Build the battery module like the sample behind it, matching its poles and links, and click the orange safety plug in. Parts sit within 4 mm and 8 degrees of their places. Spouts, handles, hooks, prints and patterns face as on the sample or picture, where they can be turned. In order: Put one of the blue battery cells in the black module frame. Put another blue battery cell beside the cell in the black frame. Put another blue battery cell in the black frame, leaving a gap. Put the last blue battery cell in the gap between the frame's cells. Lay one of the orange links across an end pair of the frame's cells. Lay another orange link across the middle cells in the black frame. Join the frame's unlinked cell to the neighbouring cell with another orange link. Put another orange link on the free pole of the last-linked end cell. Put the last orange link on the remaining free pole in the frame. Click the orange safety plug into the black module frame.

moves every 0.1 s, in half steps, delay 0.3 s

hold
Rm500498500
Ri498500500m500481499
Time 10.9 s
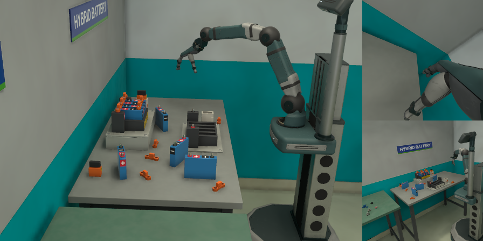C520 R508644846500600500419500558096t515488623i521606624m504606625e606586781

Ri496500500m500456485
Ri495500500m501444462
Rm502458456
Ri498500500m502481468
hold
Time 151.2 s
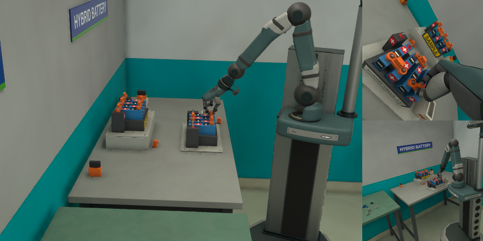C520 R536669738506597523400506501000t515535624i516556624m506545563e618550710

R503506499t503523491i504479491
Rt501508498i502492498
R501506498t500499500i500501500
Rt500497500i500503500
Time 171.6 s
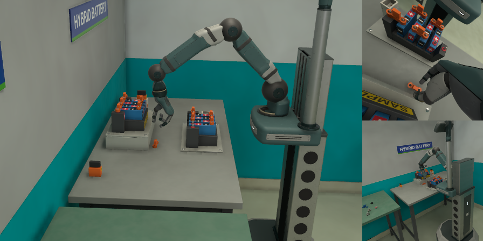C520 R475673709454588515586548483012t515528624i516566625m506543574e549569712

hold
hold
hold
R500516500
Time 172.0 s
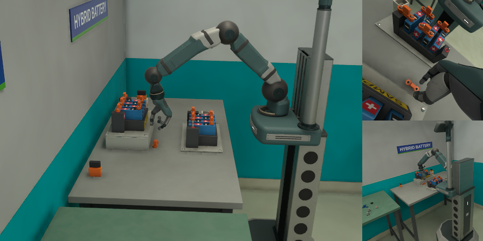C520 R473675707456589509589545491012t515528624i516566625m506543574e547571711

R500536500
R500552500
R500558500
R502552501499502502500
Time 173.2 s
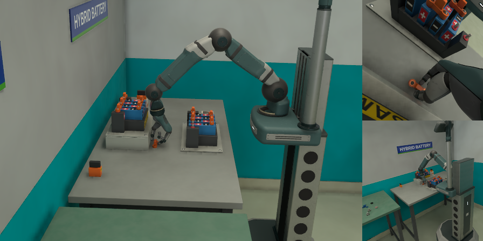C520 R473694707455589510588546491007t515531624i516563626m506543574e539579710

Rt501509497i501492497m500500497
Ri501494498
Ri501494498m500500497
Rt500506499m500500497
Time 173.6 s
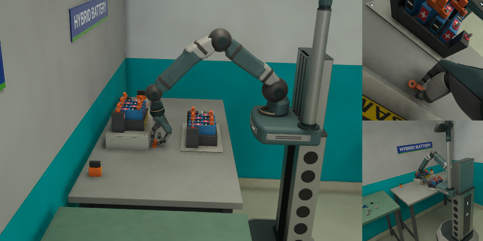C520 R473694707455589510588546491005t515532624i516559625m506543573e539579710

R500496500t500505499m500500497
R500486500m500500497
R500472500m500500497
R500456500
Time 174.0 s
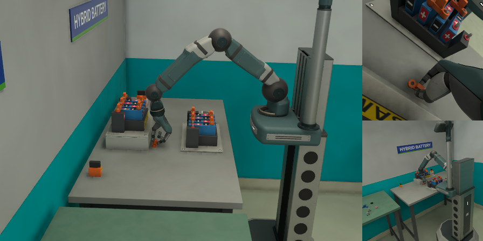C520 R473694707455589510588546491002t516534623i516558624m507544569e539579710

R503436499502506501500m500500497
R508422498502516504500
R521434496505538510500
R531456495505558515500m500501498
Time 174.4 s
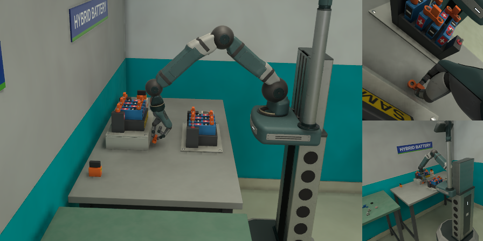C520 R473687707455589510588546490002t515534623i516558624m507544566e542576711

R533474492504566516500
R533482492502568515500
R532484494501568514500
R531484495498568515500
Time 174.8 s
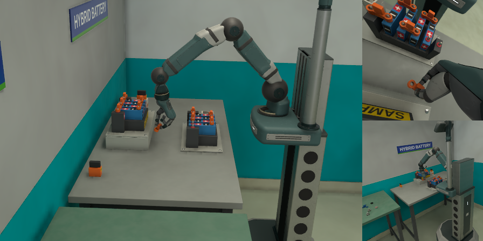C520 R478674707454584528577554465002t515534623i516558624m507544564e551567711

R530484497496568514500
R530484497494568513500
R530484497492570514500
R527484498490570513500
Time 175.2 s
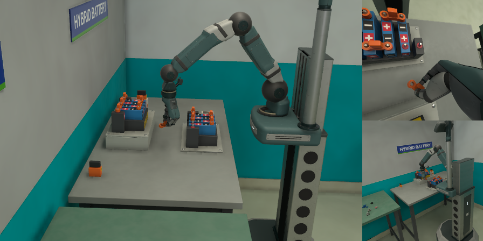C520 R485671706464579549544561434002t515534623i516558624m507545563e559562711

R527484498488568512500
R526484499488566512500
R528484500486566512500
R527484502484568511500
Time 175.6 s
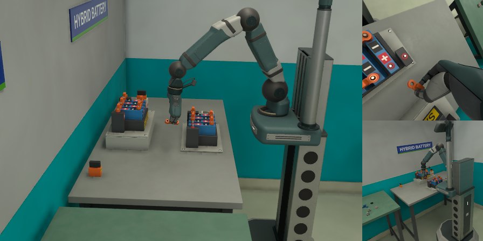C520 R492667706485580558499559419002t515534623i516558624m507545563e567557712

R527484502482568510500
R527484502481566512500
R527484505479566511500
R529484506478566510500
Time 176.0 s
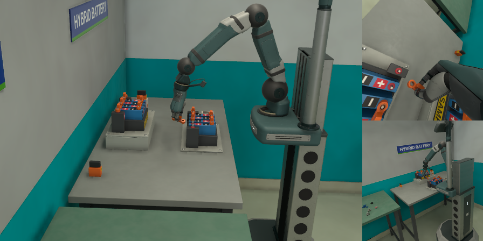C520 R499664706505585552454548425002t515534623i516558624m507545563e576553714

R529488506478566510500
R529490506475564511500
R528492508475564511500t501506498
R528494508473562510500
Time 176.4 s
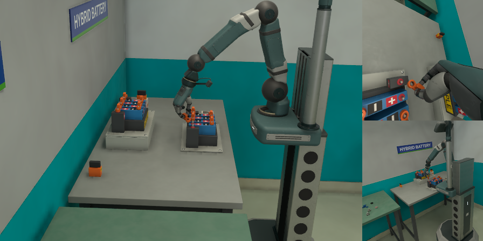C520 R505662706518592535423535447002t515534623i516558624m507545563e586550716

R526496507476552509500
R522498506483540506500
R511504504489522503500
R503510502
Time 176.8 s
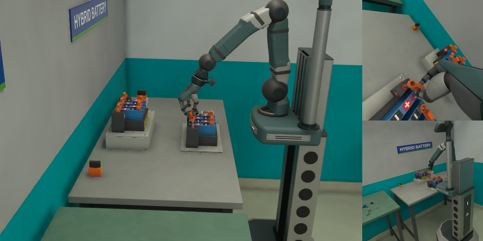C520 R512660706519598504403520488002t516535623i516558624m507545563e597549718

hold
R499502502500500500500
hold
hold
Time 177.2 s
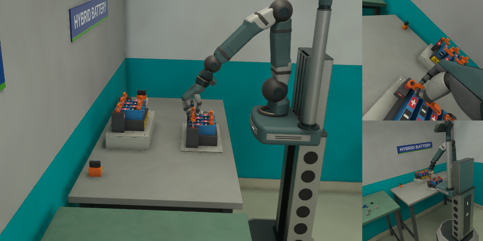C520 R514661706517598495401517500002t516535623i516558624m507545563e602548719

R502510501498500511500
R503520502498500520500
R506520501499500513500
R502514501
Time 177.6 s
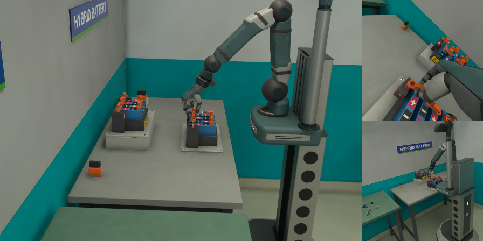C520 R513661707516599495401516501002t516535623i516558624m507545563e601548719

R500510500
R500508500
R500506500
R500504500
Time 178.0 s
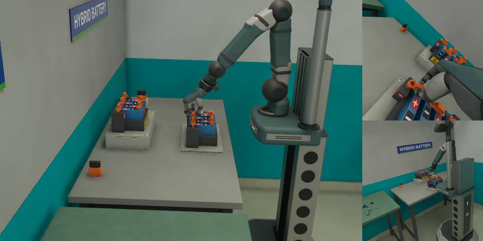C520 R514665707508599494400508501002t516535623i516558624m507545563e601548719

R500506500
R500506500
hold
hold
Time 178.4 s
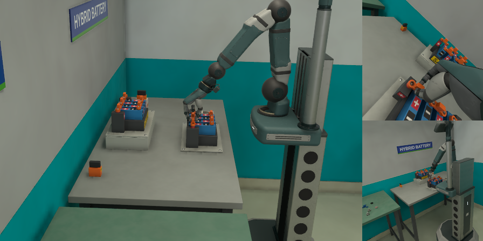C520 R514666707508599494400508501002t516535623i516558624m507545563e600548718

hold
R500510500t500512496i502487496m500500501
R500518500t502522491i504477490
R502520501t502526488i505474487
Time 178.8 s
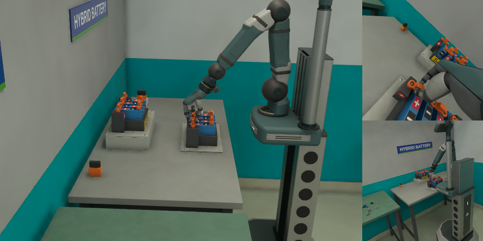C520 R514667707508599494400508501002t516535623i516558624m507545563e599549718

R503522502500500500500i505475488
Rt502526488m500500499
Rt503526489i505474487
hold
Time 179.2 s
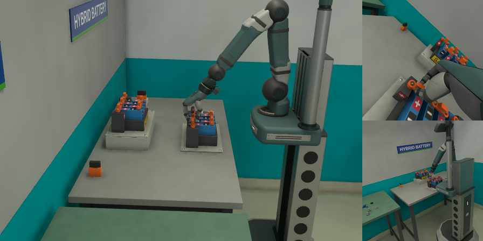C520 R514668707507600494400507501000t516536622i516557624m507545564e597549718

R502516501
hold
hold
hold
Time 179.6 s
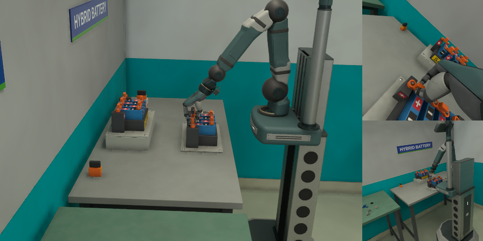C520 R514669707507600494400507501000t516536623i516556624m507545563e597549718

R503508499
R503504499t502520492i503482491
Rt500507498i501493497
R500502500t500498500i500501500
Rt500496500i499503500
